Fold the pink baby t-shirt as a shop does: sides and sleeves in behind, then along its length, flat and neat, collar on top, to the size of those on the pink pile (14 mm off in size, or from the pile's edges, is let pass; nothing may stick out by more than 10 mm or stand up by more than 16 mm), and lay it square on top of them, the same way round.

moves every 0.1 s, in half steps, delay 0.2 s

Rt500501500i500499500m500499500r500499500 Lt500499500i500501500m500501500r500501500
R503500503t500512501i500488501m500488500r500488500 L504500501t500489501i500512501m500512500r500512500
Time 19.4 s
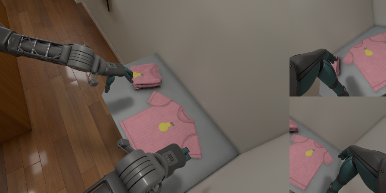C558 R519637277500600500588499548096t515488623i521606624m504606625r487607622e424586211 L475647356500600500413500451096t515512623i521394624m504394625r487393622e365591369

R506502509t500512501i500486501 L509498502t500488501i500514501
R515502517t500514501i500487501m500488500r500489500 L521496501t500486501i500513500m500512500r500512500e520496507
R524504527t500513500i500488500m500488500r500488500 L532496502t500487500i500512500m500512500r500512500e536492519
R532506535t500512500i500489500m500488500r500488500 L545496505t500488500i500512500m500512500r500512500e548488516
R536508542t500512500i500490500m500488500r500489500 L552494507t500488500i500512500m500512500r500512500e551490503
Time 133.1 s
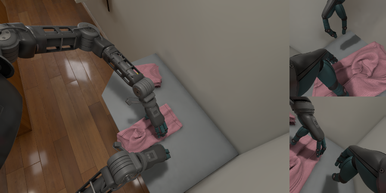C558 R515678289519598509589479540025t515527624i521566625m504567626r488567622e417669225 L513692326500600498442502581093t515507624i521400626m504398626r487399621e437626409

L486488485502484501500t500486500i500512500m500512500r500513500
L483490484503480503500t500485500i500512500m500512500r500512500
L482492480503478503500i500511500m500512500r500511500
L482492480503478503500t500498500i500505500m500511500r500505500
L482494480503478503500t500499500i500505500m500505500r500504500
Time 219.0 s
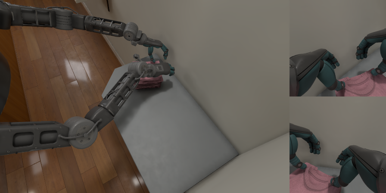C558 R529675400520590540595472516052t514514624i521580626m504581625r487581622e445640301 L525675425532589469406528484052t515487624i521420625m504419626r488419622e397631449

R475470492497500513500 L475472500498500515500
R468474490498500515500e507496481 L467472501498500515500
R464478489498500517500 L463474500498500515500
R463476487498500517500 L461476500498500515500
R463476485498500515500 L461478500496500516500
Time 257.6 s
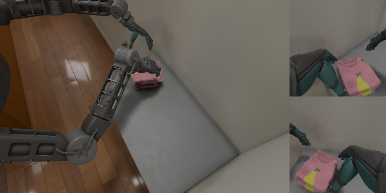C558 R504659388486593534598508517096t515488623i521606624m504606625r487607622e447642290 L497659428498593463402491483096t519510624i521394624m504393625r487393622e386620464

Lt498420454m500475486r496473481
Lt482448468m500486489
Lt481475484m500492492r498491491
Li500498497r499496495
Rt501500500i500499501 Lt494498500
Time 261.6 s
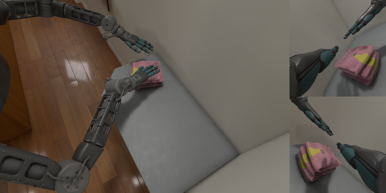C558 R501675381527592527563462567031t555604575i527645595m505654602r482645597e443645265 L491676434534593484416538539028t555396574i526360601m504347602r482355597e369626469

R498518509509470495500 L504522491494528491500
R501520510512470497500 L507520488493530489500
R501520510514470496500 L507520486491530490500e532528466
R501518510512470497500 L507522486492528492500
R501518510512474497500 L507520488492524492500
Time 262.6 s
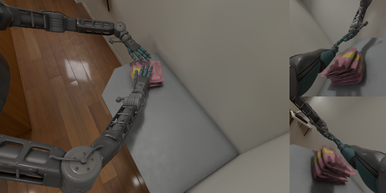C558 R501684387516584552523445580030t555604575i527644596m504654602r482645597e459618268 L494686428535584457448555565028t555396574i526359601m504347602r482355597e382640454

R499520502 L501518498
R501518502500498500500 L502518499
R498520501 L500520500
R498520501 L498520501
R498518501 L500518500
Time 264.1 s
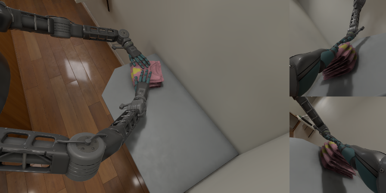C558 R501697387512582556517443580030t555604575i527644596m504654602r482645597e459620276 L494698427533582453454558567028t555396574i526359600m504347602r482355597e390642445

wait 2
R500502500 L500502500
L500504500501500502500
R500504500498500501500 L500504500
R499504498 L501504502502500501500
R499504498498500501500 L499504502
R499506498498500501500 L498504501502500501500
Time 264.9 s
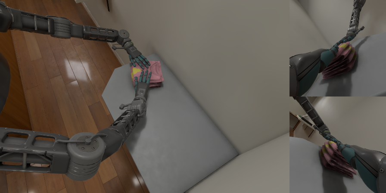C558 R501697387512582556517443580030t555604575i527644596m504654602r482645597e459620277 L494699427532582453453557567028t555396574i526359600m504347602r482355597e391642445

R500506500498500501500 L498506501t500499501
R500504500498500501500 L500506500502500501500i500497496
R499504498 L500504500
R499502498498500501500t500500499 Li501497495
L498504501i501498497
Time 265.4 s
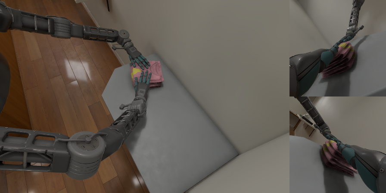C558 R501699387512583554518445581030t555604575i527644596m504654602r482645597e459620277 L494700427532583455452555568028t556396574i526359600m504347602r482355597e391642445

R500502500 Lt500501500i501498496
Rt501500500 Li501498496
Li501498495
Lt501500501i501497494
L500502500t500500501i501496492
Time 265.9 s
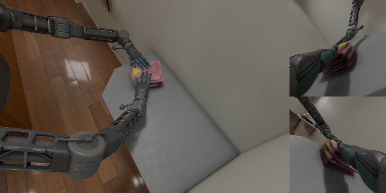C558 R501699387512584554518445582030t555604574i527644596m504654602r482645597e459620278 L494700427532583455452555568029t555396574i527358599m504347602r482355597e391642445

Lt500500501i500499499
Li499502503
Li499502504
Li499502503
Li500501502
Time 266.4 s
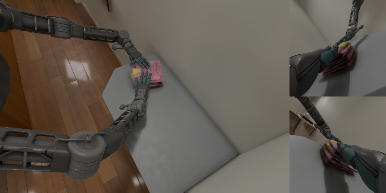C558 R501699387512584554518445582030t555604574i527644596m504654602r482645597e459620278 L494701427531583455452555569030t556396574i527355593m504347602r482355597e391642445

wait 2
Rt500499501 L500502500
R500502500 L500504500t500501501
R500504500 L500504500
L500504500
R498504501t499500500 L500506500
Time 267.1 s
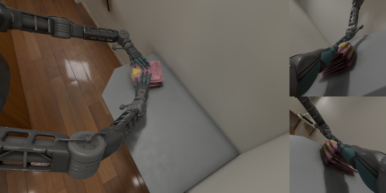C558 R501699387512584554518445582030t555604574i527644596m504654602r482645597e459620278 L494701427531583455452555569029t555396574i527356596m504347602r482355597e391642444

R498506501t498501500
Rt497501500 L498506499
Rt496501500
Rt498500500i499499501 L496506499502500501500
R498502499t498500501 Lt499501502
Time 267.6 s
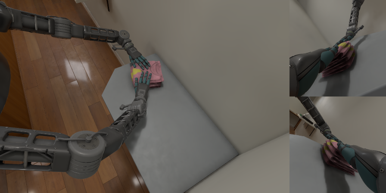C558 R501700387512584554518445582030t554604574i527644596m504654602r482645597e459620278 L494701427531583455452555568030t556396574i527356596m504347602r482355597e392642444

Rt500500501m500499500 L494506500i499501501m501500500
R498502499 L491506498t498501502
R498502499 L491506498t498500502
R496502499 L491506498t497500502
hold
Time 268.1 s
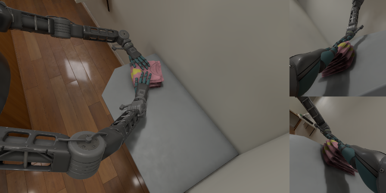C558 R500700387512584554518445582029t552605574i526643597m504653602r482645597e459621278 L494701427531584455452555569029t554396574i526357597m504346602r482355597e390642445

Ri501499500 Lt500501501i501500501
L496506499
Lt501501501m500501501
Lt500501502i501500499
Ri500500501 Lt499501502
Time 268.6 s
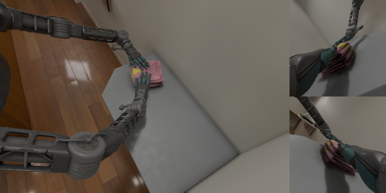C558 R500700387512584554518445582028t552605574i527643597m504653602r482645597e459621277 L493701427531584455452555569029t550395574i526356597m504346601r482355597e389642445

Ri500499502 Lt500501502i501499498
Ri500500501 L496504499i501499498
R498500499 L496502499
R498496499 L496500499t501501501
R498492501 L498498499i501499497
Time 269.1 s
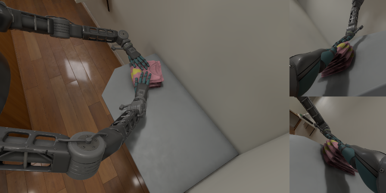C558 R500700387512584554518445582028t552605574i527643597m504653602r482645597e459621277 L493701427531584455452555569028t550395575i526357598m504347602r482355597e389642446

R498490501 L498494499i501499497
R500486500 L498488501i501499496
R500482500t503499500 L500484500t500500499i501497494
R501480502t504499500 L502480499t502499499e493492514
R502476501 L501478498t503500499i499500500e492492517
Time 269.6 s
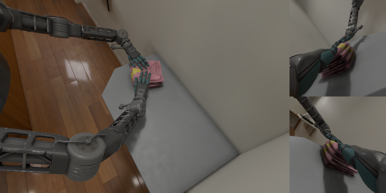C558 R500698387512584553518445582028t551605575i527643597m504653602r482645597e459619276 L492699427531584455452554569029t551396576i527357598m504347602r482355597e388642447

R502474499 L500476500t504500500i499501502m500499500
R500474500 L500474500t503501500
R500474500 L500472500i500501502
R500472500 L501472502t501500500m500500499
R502474499498502501500 L503474503500498500500i500500501m500499498
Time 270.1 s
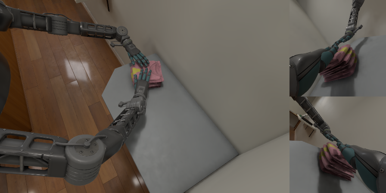C558 R500692387512584553518445582029t556604575i527643597m504653602r482645597e460616273 L492694427531584456452554569030t555396575i527356595m504346602r482355597e385641451

R501476498498506501500 L501474504502494499500m500500499
R499478496496512499500 L500474506502488501500t501500500
R495480495494518500500 L496476509505484503500t499500500m500501501
R495480495494520502500 L494480510505480503500t499500500
R500482492494520502500 L495482512507480502500t497499500
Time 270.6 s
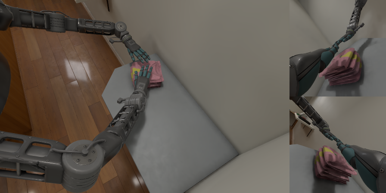C558 R500685386514585551522447582029t556604575i527643597m504653602r482645597e460616268 L493686428533585458449553567030t556396574i527356597m504346601r482355597e381639455

R502484491492522500500 L497482511507478504500t499499500
R506482490492528500500 L499480513508474506500e469472533
R504480491492532502500 L497480513506470507500t502501500e471464537
R504480491491532505500 L495480514506470507500t501500500
R504480493491532505500 L499478511506472509500t499500500
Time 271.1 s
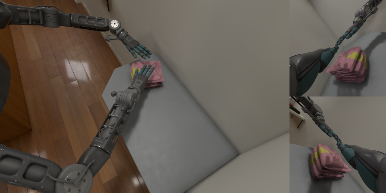C558 R500681384523588541539453579029t556604575i527643597m504653602r482645597e447638261 L492681431536589471434546559029t556396574i527356597m504347602r482355597e372635462

R505480495493530506500 L502478506503474510500t499500500
R501480498496528507500 L503478503501476510500t498499500
R501480498496524509500 L501480502499478511500
R501482502497520511500 L502478499497480511500
R503480503499520513500 L504480499495482512500t501500500
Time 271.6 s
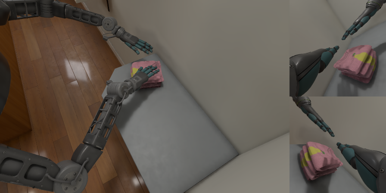C558 R501675381527592528562461568029t556604575i527643597m504653602r482645597e441648266 L491676434534593484417538542030t556396574i527356597m504347602r482355597e369624470

R501480504499520513500 L506480498493482514500
R503480503500518515500 L506482498493480514500t499500500
R503480503502518514500 L505480497493482512500t497499500
R505482505502518514500 L505480497493482512500
R503482505502518516500 L505482495493482514500t499499500
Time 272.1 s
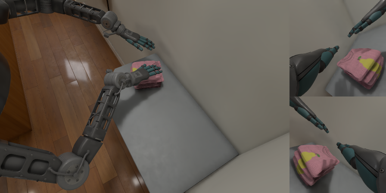C558 R502671381521595523578470555029t556604575i527643597m504653602r482645597e441649272 L492671434526595485408529525030t557396574i527356597m504347602r482355597e371620471

R504482507502518516500 L507482494491484515500t502501500
R506482507503518518500 L509482494491484515500
R505482509505516517500 L509482495490484515500
R504482507505516517500 L509482494490484515500t499499500
R506484507505516519500 L508484492490484515500t501500500
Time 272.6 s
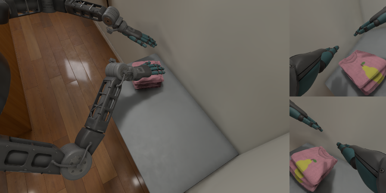C558 R502666382512597522589480542029t556604575i527643597m504653602r482645597e442648280 L493667433517597482402519509030t556396574i527356597m504347602r482355597e375619470

R506484509505514519500e510486522 L508486492490486515500t500500499
R506486509507514517500e513482517 L508486492487488514500t499500500
R505488509506512515500 L506488492489488513500
R502490508506510513500 L506490490490490511500
R502492508506508513500 L506492492490492511500
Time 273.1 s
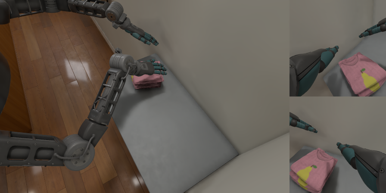C558 R503661385497596527596495527029t556604575i527643597m504653602r482645597e444645286 L495662431506596473400504493029t555396574i527356597m504347602r482355597e380618468

R503492505505508511500 L505494495492492508500
R502492506505506509500 L505494495493494506500
R501496504502506508500 L503494495495496505500
R503498503502504506500 L503496497495496505500
R503496503503502503500
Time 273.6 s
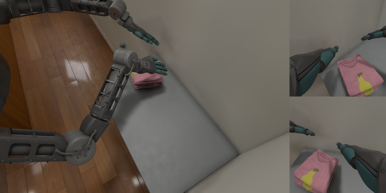C558 R504659387489594532598505520029t556604575i527643597m504653602r482645597e445644290 L496660429500594467401495485029t555396574i527356597m504347602r482355597e384617466

R501496502503502503500 L501498498497498503500
hold
hold
hold
Lt503501501i500501502
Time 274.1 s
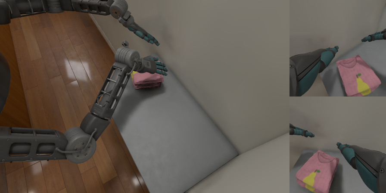C558 R504658388486593534598509517029t556604575i527643597m504653602r482645597e445643291 L497659428498593463402491483029t555396574i527356597m504347602r482355597e386617465

Lt518516510i498509510m500505506r501502502
Lt522544528i496522519m500519515r502510510
Lt503573543i495531523m500535521r503518515
Lt462589541i497523515m500532515r504527519
Lt442575522i498516508m500524508r503522513
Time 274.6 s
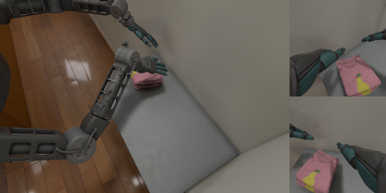C558 R504658388486593534598509517029t556604575i527643597m504653602r482645597e445643291 L497659428498593463402491483042t576423592i524371612m504359613r483361603e386617465

Lt457543506i499509504m500515503r502516507
Lt480521497r501511504
Lt492508498
Lt493503499
Rt502499500i499499501
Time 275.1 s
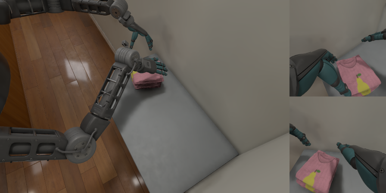C558 R504658388486593534598509517029t556604575i527643597m504653602r482645597e445643291 L497659428498593463402491483096t521510624i521394624m504393625r487391621e386617465

Rt517484510i498492509m500495506r501498502
Rt522456528i496479519m500481515r502490510 Lt499500500
Rt503427543i495470522m500471519r504479517
Rt462411541m500469515r504474518
Rt442425522i498482509m500476509r503479512
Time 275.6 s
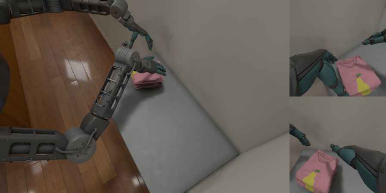C558 R504658388486593534598509517043t575577592i524629611m504640613r483639604e445643291 L497659428498593463402491483096t515512623i521394624m504394625r487393622e386617465

Rt457456505m500483504r502484507
Rt476479497m500490502r501489504
Rt490492498
R501500502499500498500t494512500i500489501m499488500r500486501 L500500500499500498500t500490501i500510501m500510500r500511500
R501502502t498515501i500488501m499487500r500487500 L502502499501500498500t500488501i500512501m500512500r500512500
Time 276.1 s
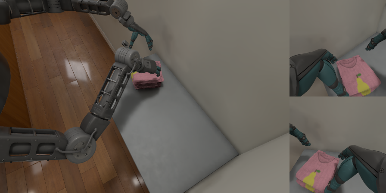C558 R504658388486593534598509517096t519489624i521606624m505607625r488609621e445643291 L497659428498593463402491483096t515512623i521394624m504394625r487393622e386617465

R499504504501500496500t499513501i500487501m500489500r500489500 L501504498501500496500t500488501i500513501m500511500r500512500
R497506505500500494500i500495500 L500504494502500493500t500497500i500501500m499500500
R498508507501500489500i500496500m500495500r500495500 L500508492501500489500t500487501i500506501m500504500r500505500
R499510511503500487500t500502500i500501500m500500499 L502512491503500487500t500498500i500499500m500501500
R499512513502500483500t501511500i500496501m500498500 L503514489504500484500t501487500i500507500m500505500e487506506
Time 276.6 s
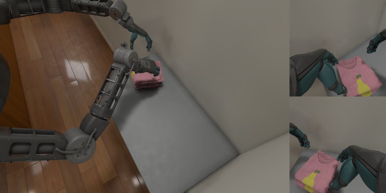C558 R504659389490593534598505517073t515504625i521591626m504593626r488594622e444644291 L497660427502593464402495483078t515499625i521407626m504405626r487407622e385618466

R497516513501500481500t500501500i500498500r500499500 L503516487506500482500t500503499i500499499m500503500
R498516515503500481500t501508500i500493500m500495500 L503518487503500481500t500502500i500498500m500500499
R496518516503500481500t500494499i500501499m500498500 L502520485503500481500t500506500i500499500m500502500
R497520513503500481500 L505518486503500481500i500501500
R497518513502500483500 L503520487504500482500m500502500
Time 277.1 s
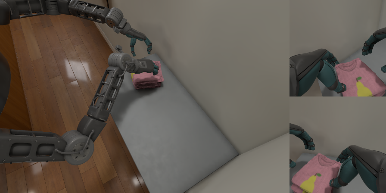C558 R504663392505593536598489517062t515511625i521586626m504589625r488590622e442647290 L498664424516593467402511483070t515494625i521409626m504409625r488410622e381620467

R499518511502500485500 L501520489505500486500
R499518511501500487500 L502518491503500489500
R498520507502500491500 L502518491501500489500
R499518504502500493500 L500518494
R499520502 L499520496501500496500
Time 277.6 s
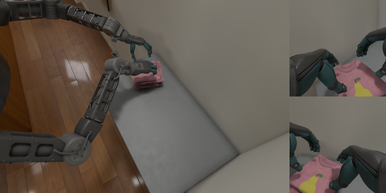C558 R504668395517591537595475517070t515504624i521589625m504589625r488590622e439650290 L500669421529591470405525484070t515496625i521411626m504411625r488410622e378625466

R501518502499500498500e499500498 L502520499
R501518502e499498498 L500520500
R502520499e497502497 L500520500
R500522500 L500522500
R499522498 L500524500
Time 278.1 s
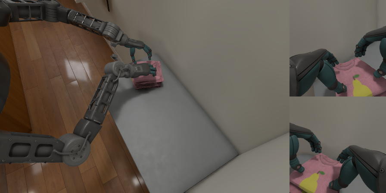C558 R504673396520590538595472516070t515504624i521589625m504589625r488590622e437651289 L500674420532590471405528484070t515496625i521411626m504411625r488410622e377629464

R500520500 L500520500
R500520500 L501518502
R498516501 L501514502
R498510501 L500510500
R500506500 L499508498t499500499
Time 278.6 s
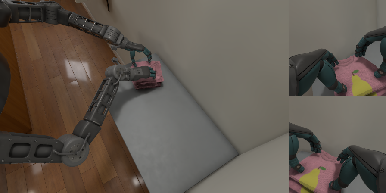C558 R504678396520590538595472517070t515504624i521589625m504589625r488590622e436653289 L500679421532590471405528484070t515496625i521411626m504411625r488410622e377631463

R498504501t500499501 L498506499
R496504499 L495506497t498499499
R493502498 L491504498t498499500
R493502498 L489504499
R491504498 L489504499
